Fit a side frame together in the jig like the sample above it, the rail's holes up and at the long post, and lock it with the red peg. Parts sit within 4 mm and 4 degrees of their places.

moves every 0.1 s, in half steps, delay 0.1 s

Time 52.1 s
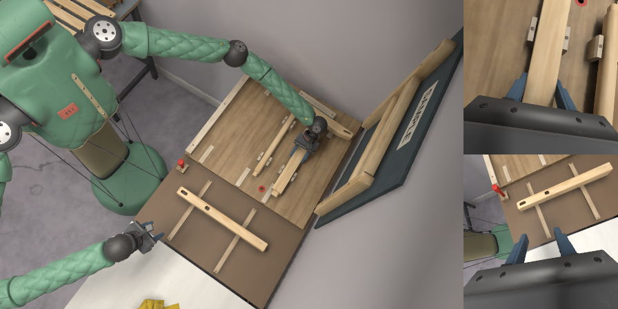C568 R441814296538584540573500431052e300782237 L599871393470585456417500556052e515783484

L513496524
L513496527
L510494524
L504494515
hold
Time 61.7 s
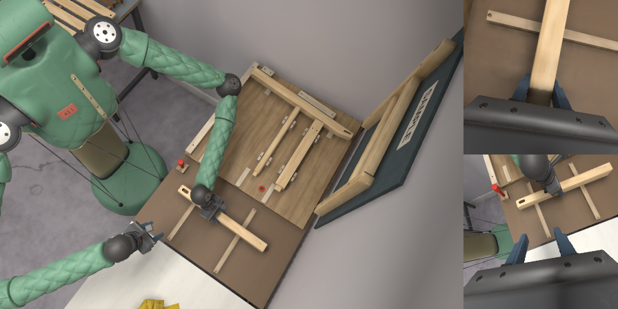C568 R441814296538584540573500431052e300782237 L504876318541587471442500418040e509801454

hold
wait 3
L500484503
L500462503
L500430503
L499408504
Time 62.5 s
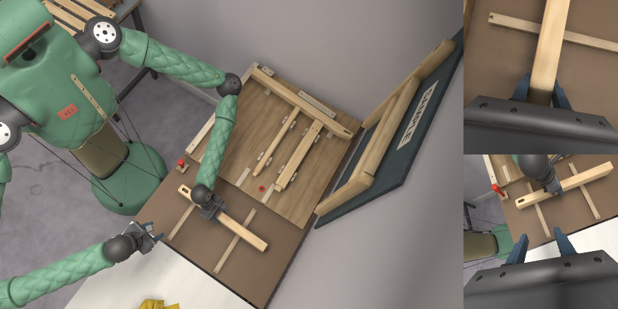C568 R441814295538584540573500431052e300782237 L504873318540587472442500418040e509800454

L497396503e518460496
L494404503499502499500e518458493
L490418507501512496500e517460497
L485434510506524494500e516462501
L479448513508532491500e514464505
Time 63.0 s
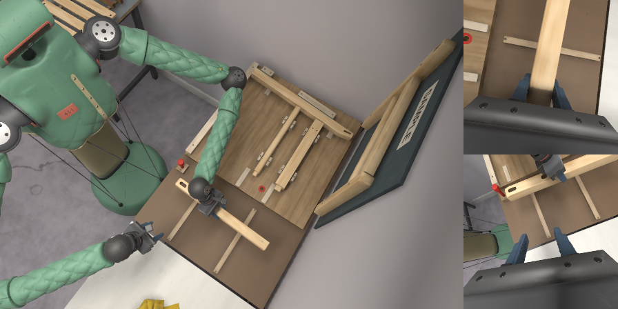C568 R441814296538584540573500431052e300782237 L502849319540587470437502422040e515788457

L478462514508534491500e511468505
L476472516507532490500e510474507
L478470514507532490500e510474507
L478474514507532490500e509474506
R501496504501500501506 L479472513505534489500e509472508
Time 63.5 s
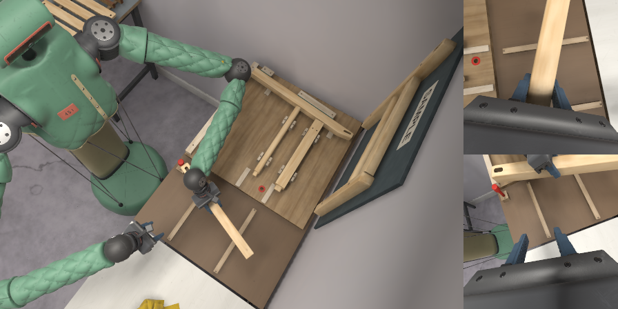C568 R441814296538584540573500431052e300782237 L497841322537586465418512444040e518781460

R512490517510504510500 L479472513504534490500e507474510
R520482531519506518500 L478470514504534490500e506474508
R527478538524508521500 L479472513503532489500e506474508
R526480536526508522500 L478474514501532487500
R525478535524508524500 L476470513501532487500
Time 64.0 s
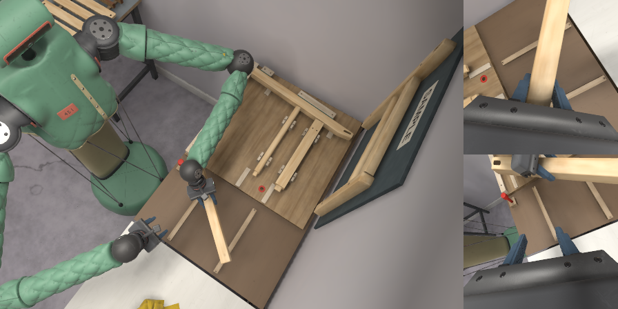C568 R445811300531582549569516429058e309785237 L491835324533584457406524474040e520773464

R526476536524508524500 L475470512501534487500
R526478536526508522500 L476470513500534489500
R526478536526508522500 L478472514500532489500
R527476535523508522500 L476472513500532489500e504472513
R527476535523508522500 L478472512498532487500e504470513
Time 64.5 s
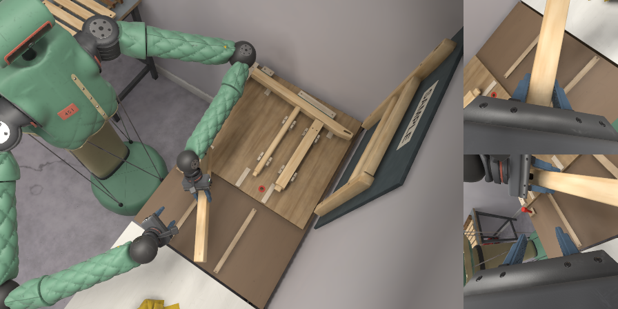C568 R453806310517572567555550433058e325790239 L485828328526581448407536509040e522764470

R527478535526508522500 L478472512497534489500e503474520
R526478534524508521500 L478472512496532490500e502478521
R522480529521506518500 L476470513494532489500e500476520
R516482524517504514500 L476470513494532489500
R513486518511504511500 L475472512494532489500
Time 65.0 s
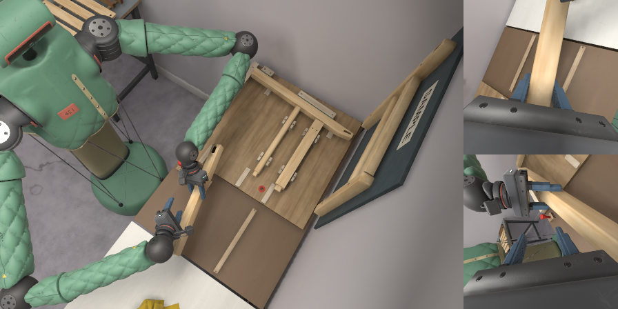C568 R460801318510558581540572443058e336794242 L479821330516577438419546536040e523757477

R509490514509504508500 L475472512494534489500
R504494507506502506500 L478470512493532490500
R501496504 L475470512491534492500e499468518
L476472510491534492500
L476472510491532492500
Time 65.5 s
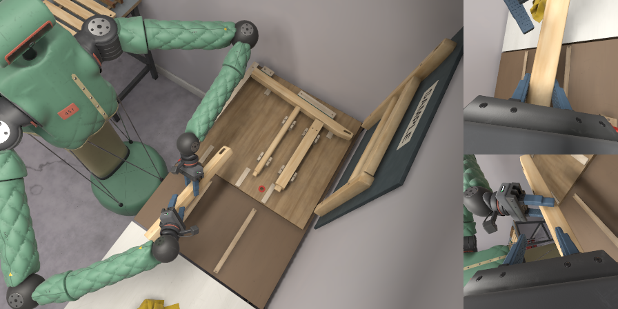C568 R463799320508554584534578447058e338795243 L473816333503573431437555555040e522751483

L477476509493526493500
L482478507493520496500
L486484506493516496500
L490488504496512496500
L494490503e503480491
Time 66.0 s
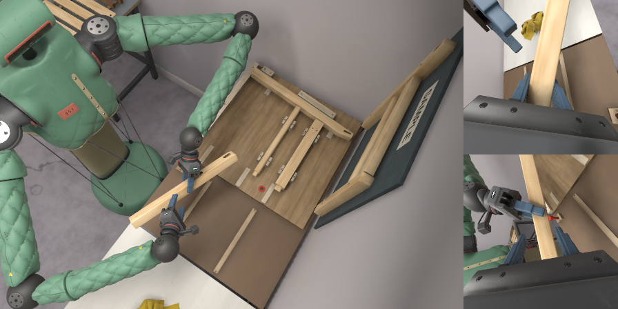C568 R463799320508554584534578447058e338795243 L468811335490568427455562564040e522745487

L496492501500502500500e503486491
L494496503499502501500e501494496
Le501496496
hold
hold
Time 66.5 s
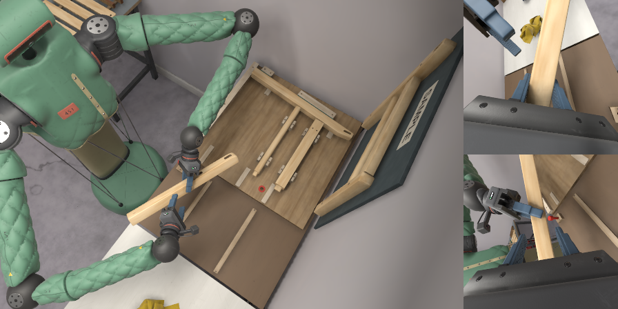C568 R463799320508554584534578447058e338795243 L468810335488567427457563565040e522742488

hold
hold
L494496500
R494498500
hold
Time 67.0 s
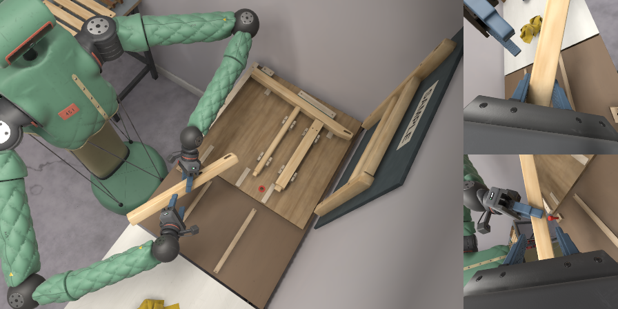C568 R462799320508554584534578447058e338796242 L467810335488567427457563565040e522742487

R497498500
hold
hold
R500516534
R504534565
R504536568
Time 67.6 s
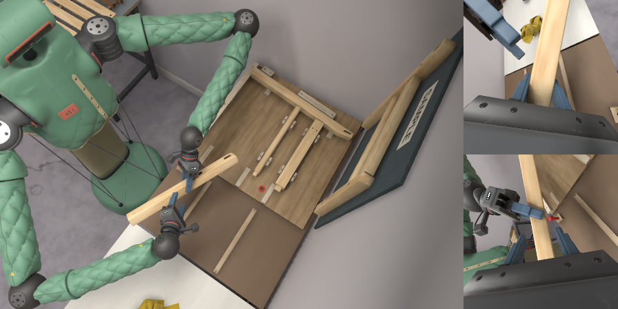C568 R463802324508554584534578447058e339797243 L467810335488567427457563565040e522742487

R502528552500502500500
R501526545
R499520538
R499510524
hold
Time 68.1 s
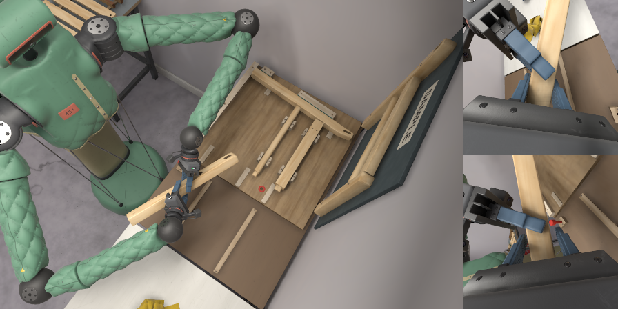C568 R464810337509554584534578447058e343803247 L467810335488567427457563565040e522742487

hold
R497498500500500500460
R497498500500500500460
R497498503500500500460
R499498501500500500460
hold
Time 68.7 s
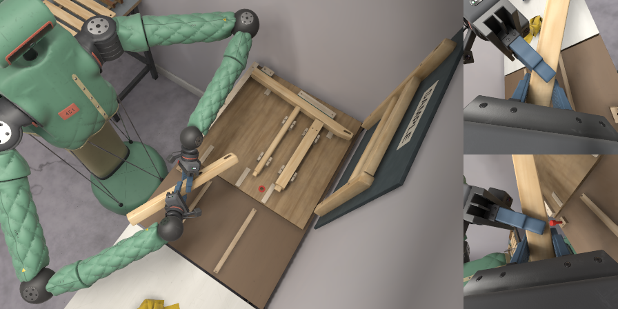C568 R464810338509553584534578447039e343803247 L467810335488567427457563565040e522742487

hold
hold
hold
L494496500500500500512
hold
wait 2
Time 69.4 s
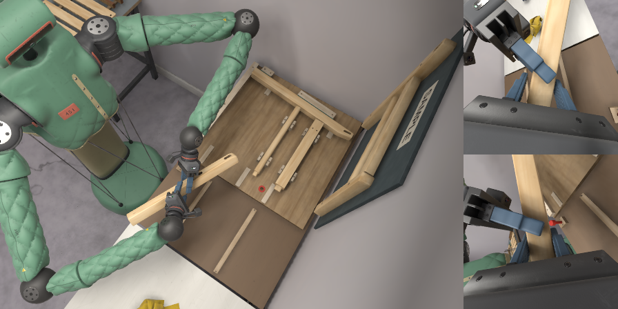C568 R464810338508554584533578447040e343803247 L467810335488567427457563565052e522742487

L500484517
L503458545
R496494501 L508438566
L511434575
R509504508496506496500 L528452575504496504500e471456581
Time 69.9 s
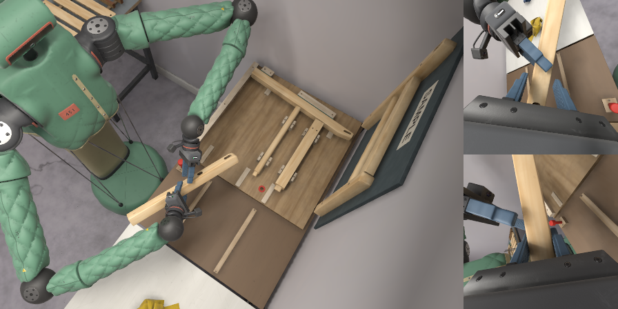C568 R464810338509554584533578447040e343803247 L470799347488567427457563565052e518735503

R530522518489516492500 L555486567509490511500e471468573
R544536526484524490500 L577510561510486515500e471484567
R550542529483528489500 L584520560512484517500e473496560
R550540529481528490500 L586516561513484515500e474498553
R546536530480526492500 L581516560513484515500
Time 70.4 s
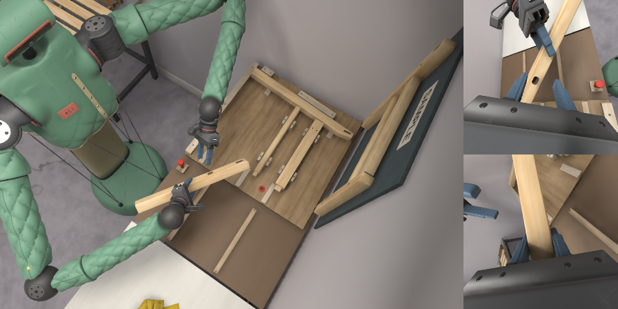C568 R476820344530563571525567430040e347805249 L490801364487572432442550564052e510731523

R544534529479526490500 L581514560512484517500
R544538529479528493500 L580518561512484517500
R546538530480528495500 L581516560513484515500
R546538530479526496500 L581516560513484515500e488502519
R544538529479526496500 L581516560513484515500
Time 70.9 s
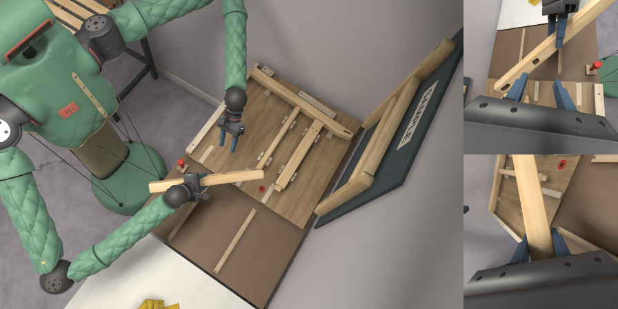C568 R488830352548573550509552415040e356807254 L511805378486577438428535560052e504733534

R544538529479526499500 L580514558513484515500
R544538529479526499500 L581516560512484517500
R544536529477526500500 L581516560512484517500
R543536531479528502500 L579514560513484515500
R543536531479528502500e577520561 L580514558513484515500e507498490
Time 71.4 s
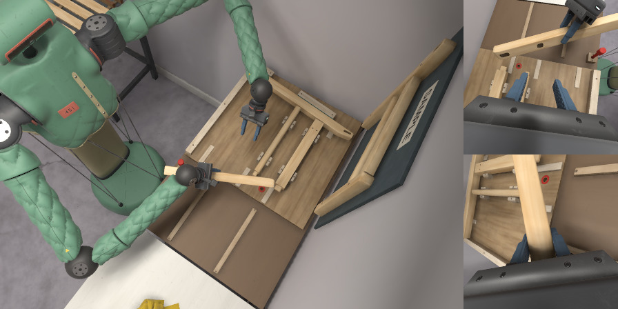C568 R502843360557580518484532407040e375816269 L536811396481582445415514550052e500735540

R543536531477526503500 L574512556512484514500e510498487
R544534526477526506500 L559508543510488510500e512500481
R544534529479528507500 L544506535509490508500
R541538532479526507500e580504581 L533504526506492506500
R537528528482524507500e581472563 L520500517503496503500
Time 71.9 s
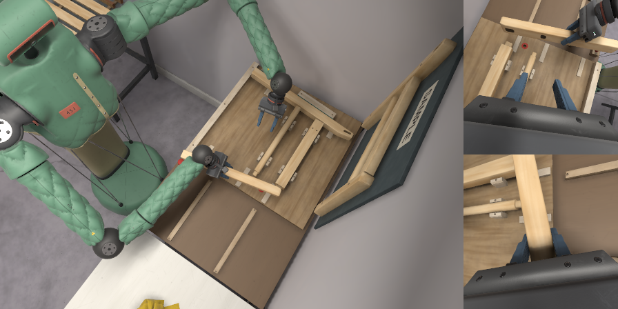C568 R515854368552584487458512410040e396819287 L553814407479584450409501541052e500735540

R530524524486520506500e580456547 L507498507501498501500
R524516515487516504500e568456539 L501498501
R517510511492510503500e551468533
R509504508494508503500e539474526
R503500506e528476514
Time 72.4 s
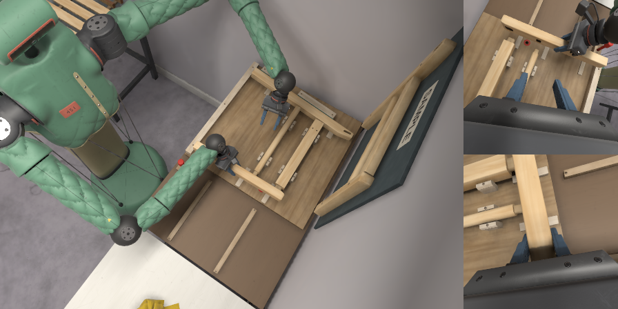C568 R522860372545585472446501416040e409811294 L555814408478584450408500540052e500734540

Re520480508
R499494499
hold
hold
hold
hold
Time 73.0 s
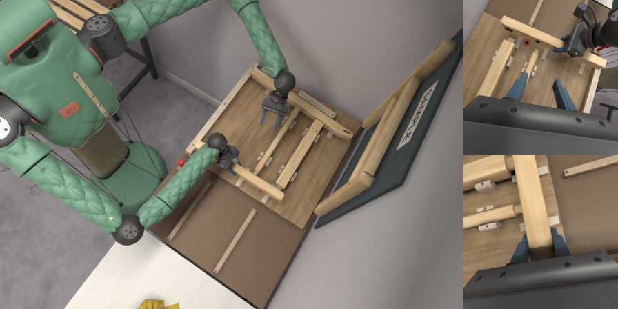C568 R523861372544585471445500416040e412807295 L555814408478584450408500540052e500734540

hold
R496492499 L496494499
R496490499
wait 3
R494530500499500499500e517486508
R493562502e517488511
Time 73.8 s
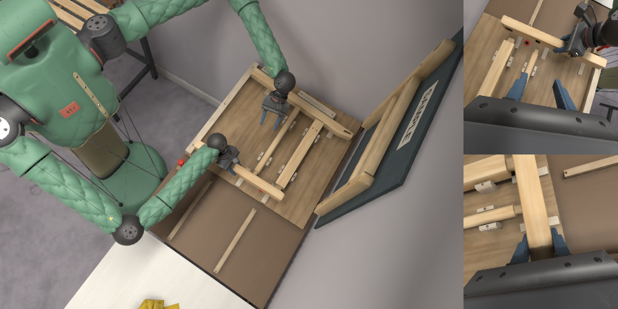C568 R523861372545585471445501416040e413805294 L554814408478584450408500540052e500734540

R490556502499500499500e510502515
R490530504e512496514
R496510513e523482517
R504498515e530478521
R507496521e526488528
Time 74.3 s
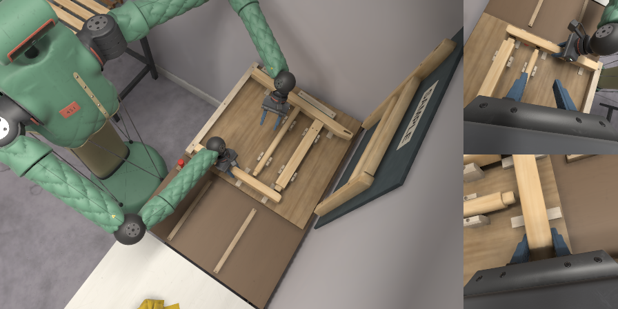C568 R522872373545584470445500417040e415803295 L554814408478584450408500540052e500734540

R510496521
R512496520
R509496520
R510496518
R507496515499496499500
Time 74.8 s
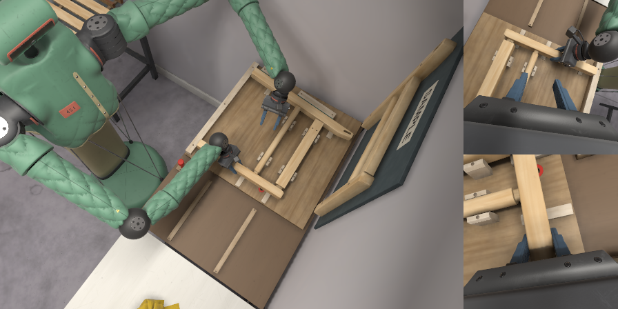C568 R525872379545584470445500417040e420802301 L554814408478584450408500540052e500734539

R503494511
hold
hold
hold
hold
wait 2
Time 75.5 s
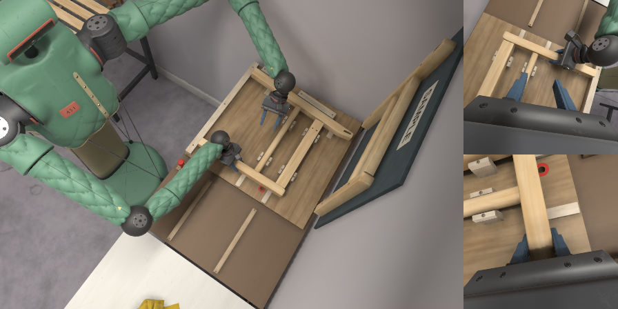C568 R526872380545584470445500416040e420802302 L554814408478584450408500540052e500734540

R497494500500498500518
hold
R497496500
L496496499
R499480499
R499448499
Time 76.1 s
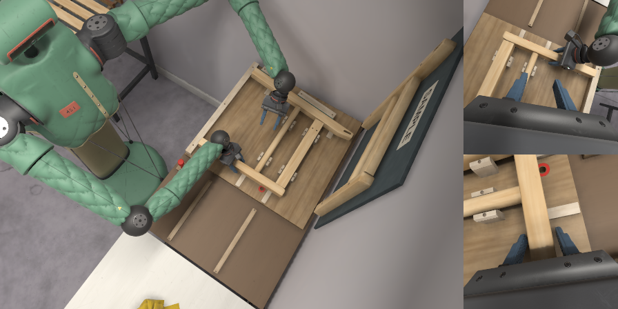C568 R526872381545584470446500416058e420802302 L554814408478584450408500540052e500734539

R494418500
R489402500500498500500
R467410499501492501497
R435436498503484506500e488470455
R407464496502478510500
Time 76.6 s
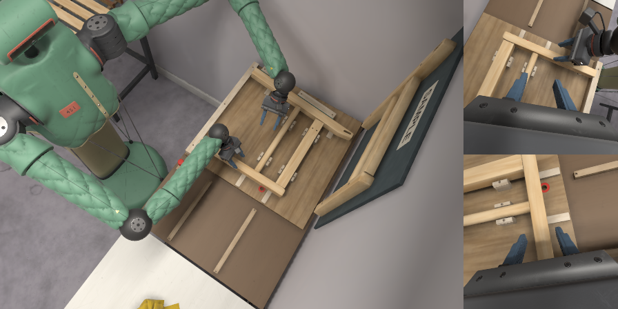C568 R524853381546584472448500414058e421794296 L554814408478584450408500540052e500734539

R394480497502474510500
R390490499502474510500
R390492499503474511500
R390492499503474511500
R388492500503472511500e461490451
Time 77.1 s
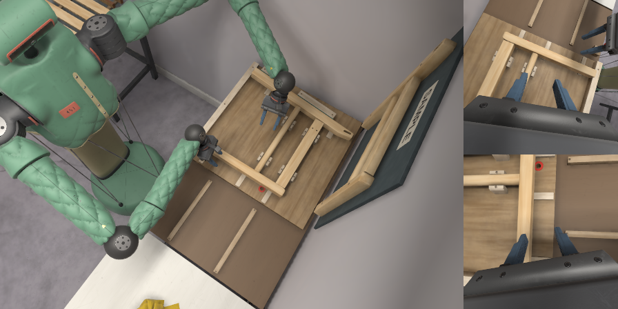C568 R497847381544589484469498405055e411790280 L554814408478584450408500540052e500734540

R387492499503472511500e460488452
R391492497503474511500e460490455
R394494497502476510500e463492461
R412494498502480507500
R434494500502484507500
